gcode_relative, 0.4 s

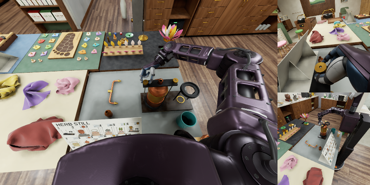R 404 -66 298, -74 20 -64, 26 96 0, 17, tips 13 18 105, 13 59 106, 5 37 62, -8 34 55, -18 33 50. Base. Camera 116 -7 712, 47 -3 -88, -7 -100 0

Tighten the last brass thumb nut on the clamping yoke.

G91 G1 X0.0 Y0.0 Z0.0 A0.0 B0.0 C0.0 S0.0
M100 (thumb) 3.6 33.5 -14.3
M100 (index) 5.7 -33.4 -16.5
M100 (middle) 0.0 0.0 -3.6
M100 (ring) 0.0 0.7 -1.8
M100 (little) 0.0 0.0 -2.0
